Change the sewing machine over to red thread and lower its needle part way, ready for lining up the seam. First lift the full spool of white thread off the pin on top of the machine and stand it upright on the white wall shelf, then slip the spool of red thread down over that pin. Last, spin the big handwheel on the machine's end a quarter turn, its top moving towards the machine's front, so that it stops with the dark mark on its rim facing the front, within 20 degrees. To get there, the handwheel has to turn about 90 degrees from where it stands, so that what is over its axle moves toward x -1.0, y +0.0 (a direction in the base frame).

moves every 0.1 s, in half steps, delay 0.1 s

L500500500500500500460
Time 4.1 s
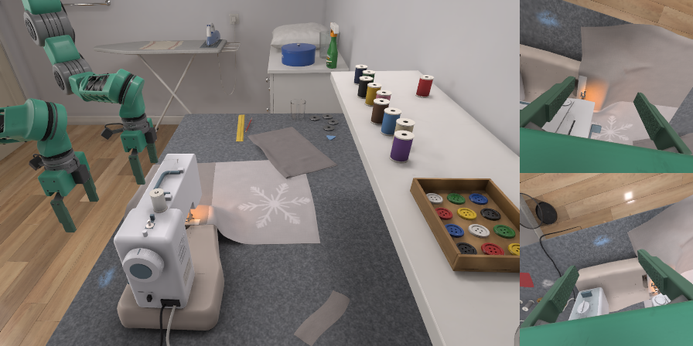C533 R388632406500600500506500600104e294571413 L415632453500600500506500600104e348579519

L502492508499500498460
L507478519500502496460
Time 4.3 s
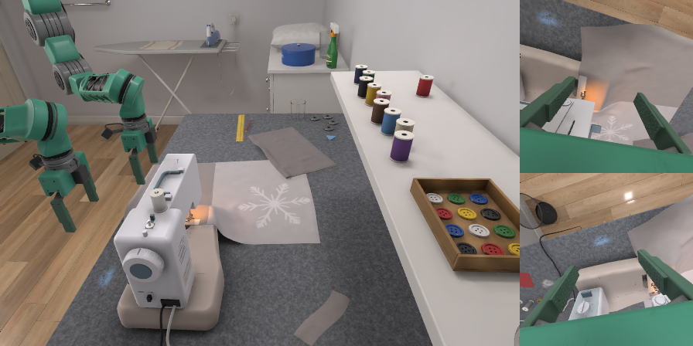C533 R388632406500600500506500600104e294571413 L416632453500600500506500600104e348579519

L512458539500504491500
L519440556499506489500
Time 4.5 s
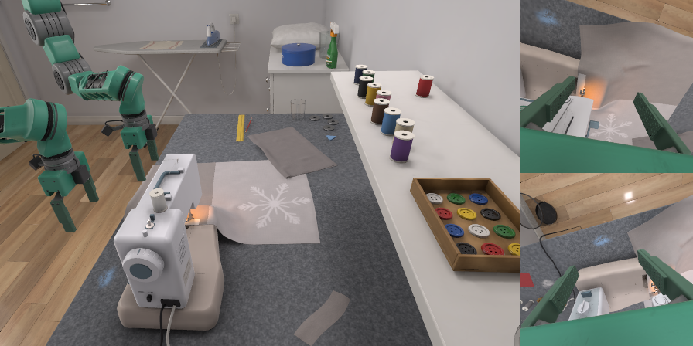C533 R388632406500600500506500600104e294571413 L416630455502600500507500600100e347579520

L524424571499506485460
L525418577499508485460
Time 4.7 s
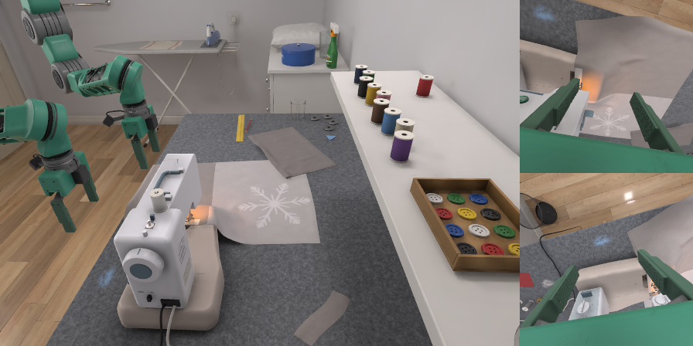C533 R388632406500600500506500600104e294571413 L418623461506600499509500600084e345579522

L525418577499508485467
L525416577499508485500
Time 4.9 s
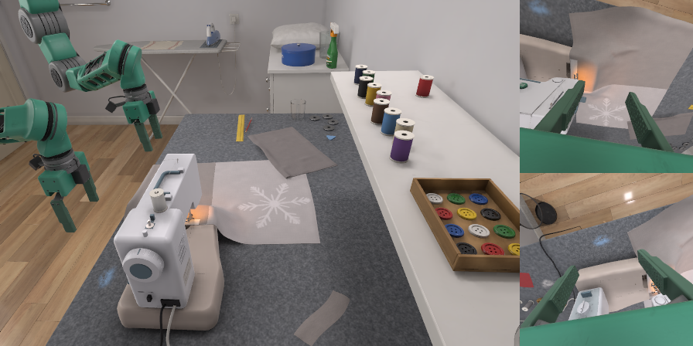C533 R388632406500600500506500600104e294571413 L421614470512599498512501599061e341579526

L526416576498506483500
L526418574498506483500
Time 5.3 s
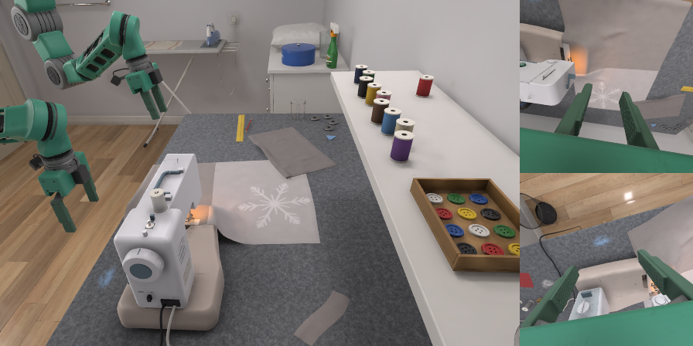C533 R388632406500600500506500600104e294571413 L425600483522597496516501599046e338578529

L510468529
hold
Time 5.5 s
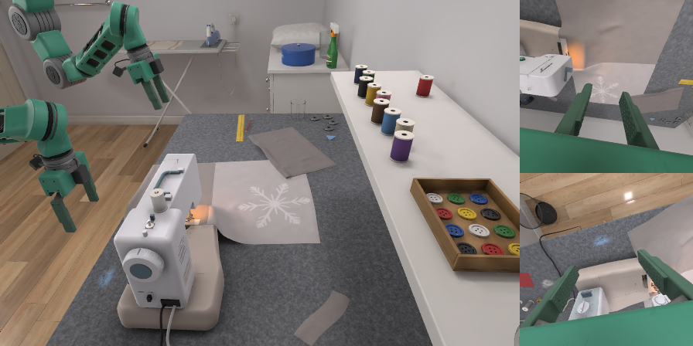C533 R388632406500600500506500600104e294571413 L427595487525597495518501598046e336577529

L502496504502500499500
hold
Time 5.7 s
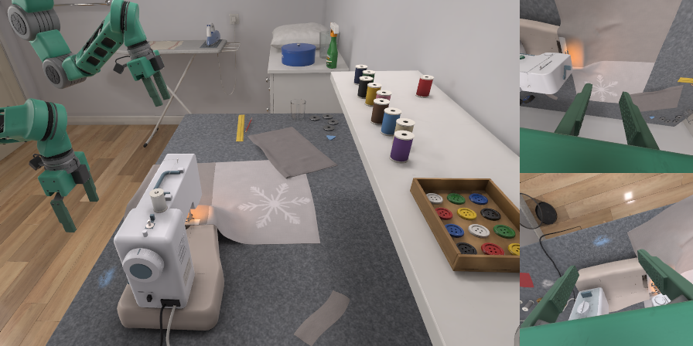C533 R388632406500600500506500600104e294571413 L427594488525597495518501598046e336577529

hold
B500500499
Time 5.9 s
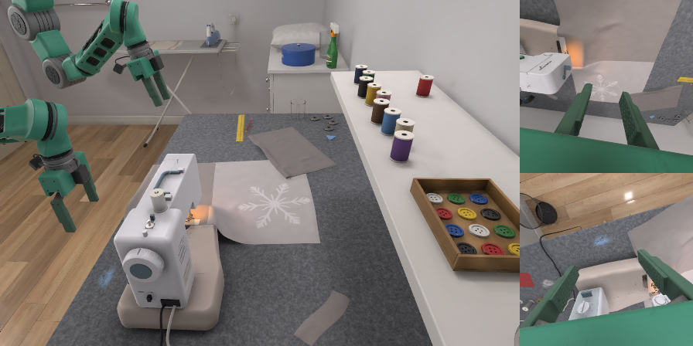C533 R388632406500600500506500600104e294571413 L427594488526597495518500598046e336577529

B502500494
B506500484
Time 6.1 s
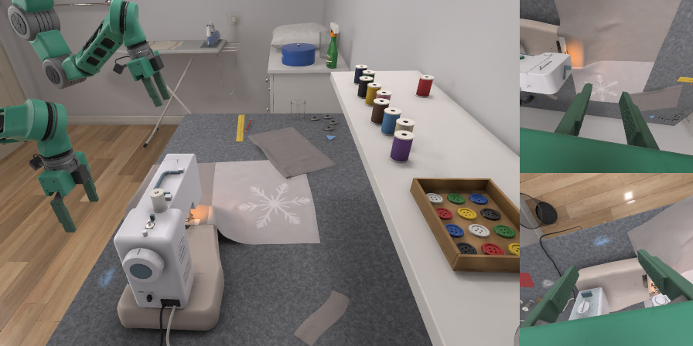C533 R388632406500600500506500600104e293571413 L427594488525597495518500598046e336577529

B511499473
B515499462
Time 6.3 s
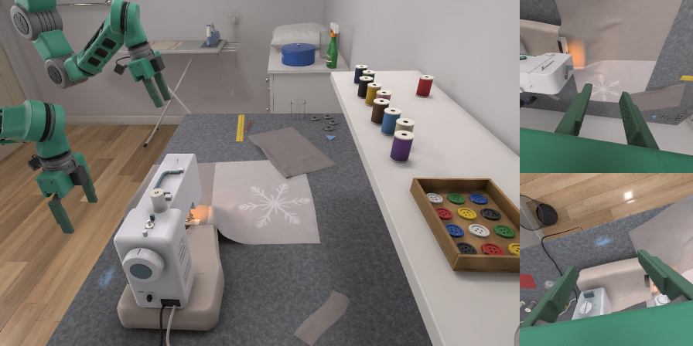C533 R387632405500600500509500600104e293571414 L429594485525597495521500598046e338577529

B518499451
B521499442
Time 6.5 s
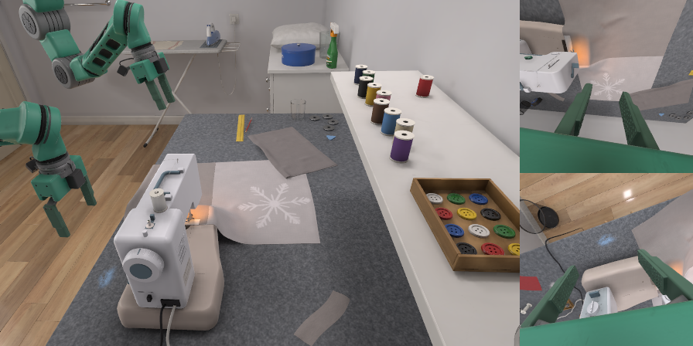C533 R386632400500600500517500599104e293571417 L434594477525597493529500596046e348577528

B525498434
B527497428
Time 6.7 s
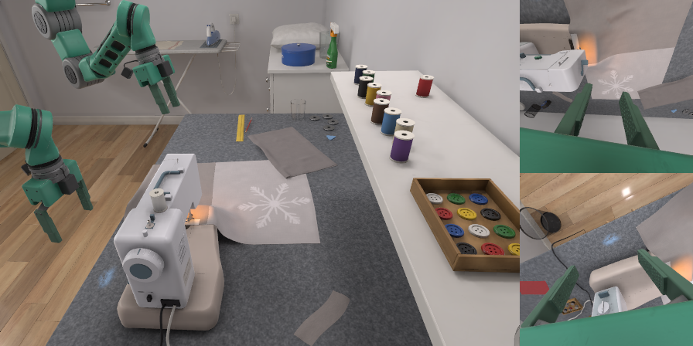C533 R385632397500600500523500597104e293571419 L438594470524597491535500594046e353577527

B529497423
B530497420
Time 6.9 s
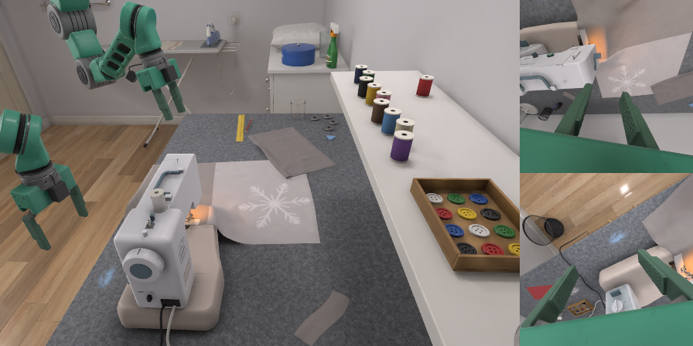C533 R383632391500600500534500594104e294571422 L443594458523597489545500589046e364577524

B531497416
B531496416
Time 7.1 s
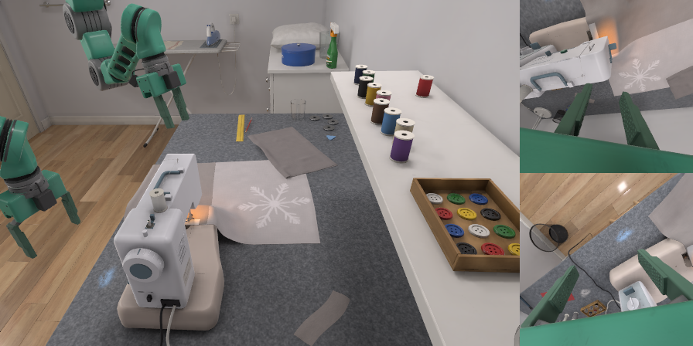C533 R380632385500600500544500590104e295571427 L447594445522597486555500584046e377577519

B532496415
B531497419
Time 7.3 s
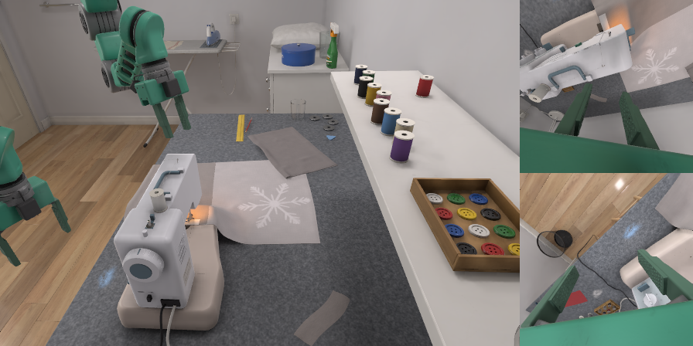C533 R375632379500600500555500584104e296571431 L450594430520597483565500576046e389577513

B529498423
B526498428
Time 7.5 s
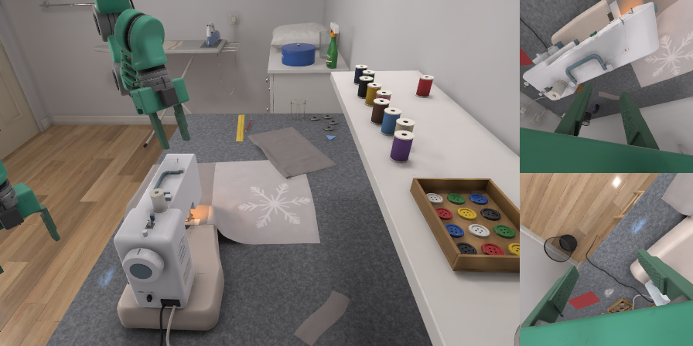C533 R370632373500600500566500575104e300571436 L451594413517597481575500566046e405577501

B524498435
B521498443
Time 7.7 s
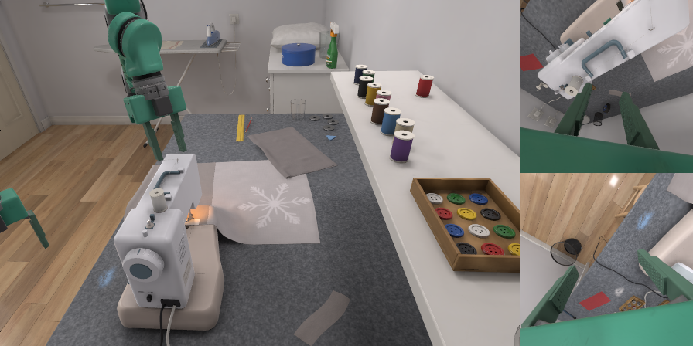C533 R366632369500600500573500568104e302571439 L450594401515597479581500559046e413577494

B518498451
B515499461
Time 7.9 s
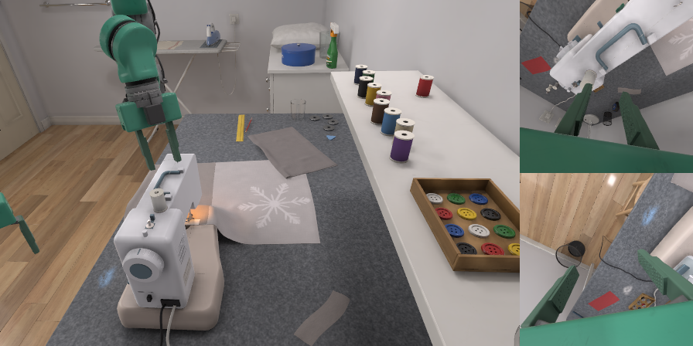C533 R362632367500600500578500562104e303571441 L448594392514597478585500553046e418577487

B511499472
B506500483
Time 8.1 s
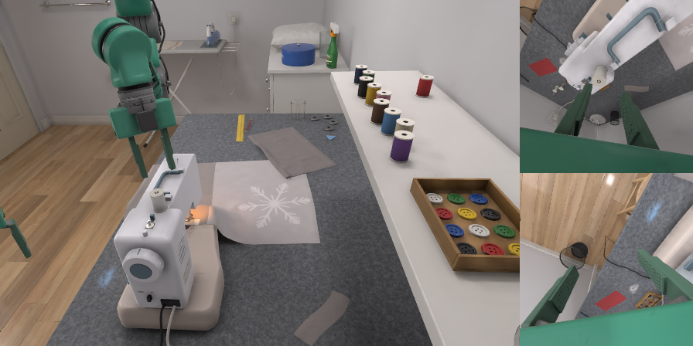C533 R360632365500600500581500559104e305571442 L447594387513597478587500549046e421577483

hold
hold
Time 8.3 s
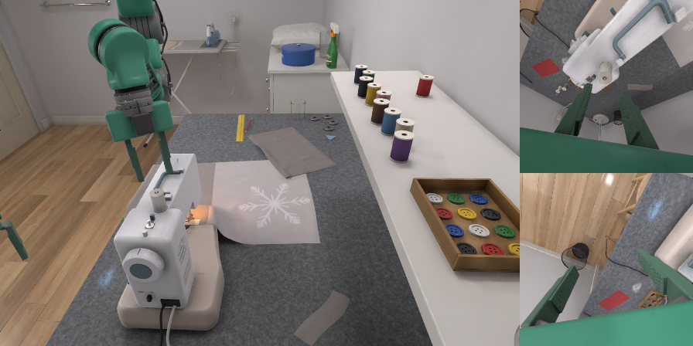C533 R359632365500600500582500558104e305571442 L447594386512597477588500548046e422577482

hold
hold
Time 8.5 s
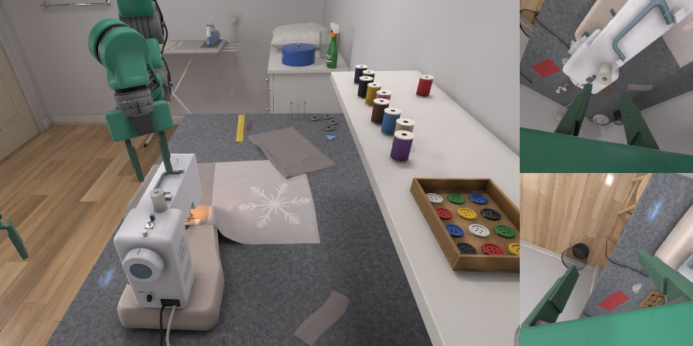C533 R359632365500600500581500558104e305571442 L447594386512597477588500548046e422577482

hold
L499510498
L497524495
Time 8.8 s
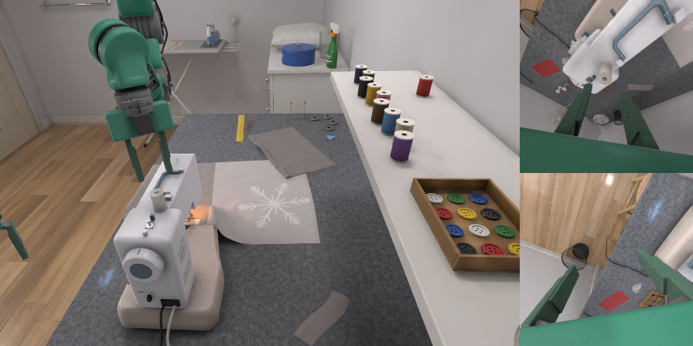C533 R359632365500600500581500558104e305571442 L447594386512597477588500548046e422577482

L494542492
L494556492500502500500
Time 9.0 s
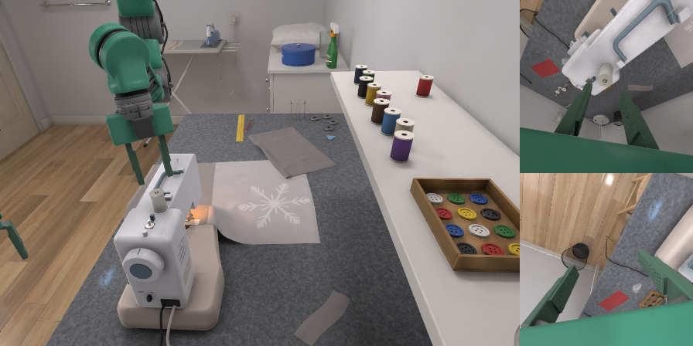C533 R359632365500600500581500558104e305571442 L446597385512597477588500548046e422577483

L495562494
L498560496
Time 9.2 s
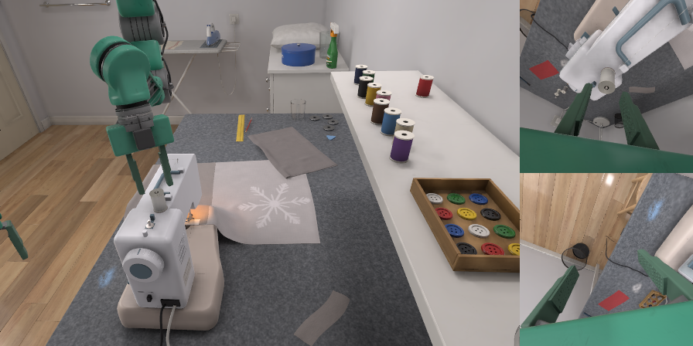C533 R359632365500600500581500558104e305571442 L446604384512597477588500547046e422579485

L499548498
L500534500
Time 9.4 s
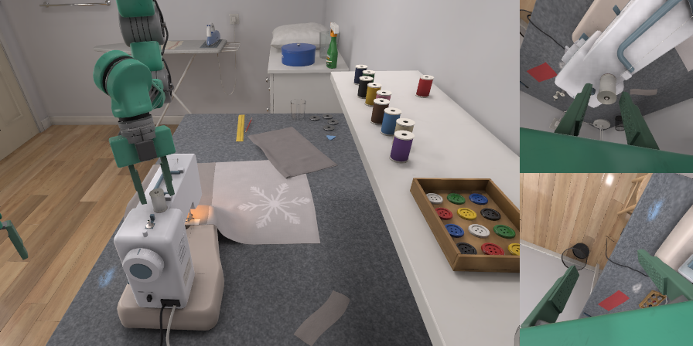C533 R359632365500600500581500558104e305571442 L446608384512597477588500547046e421579486

L498518501
hold
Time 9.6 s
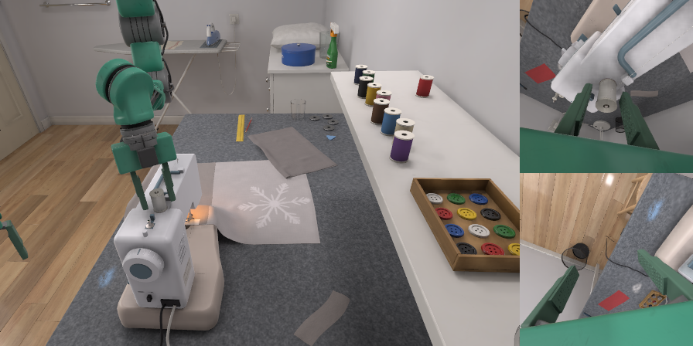C533 R359632365500600500581500558104e305571442 L446611384512597477588500547046e421579487

hold
hold
L500500500500500500460
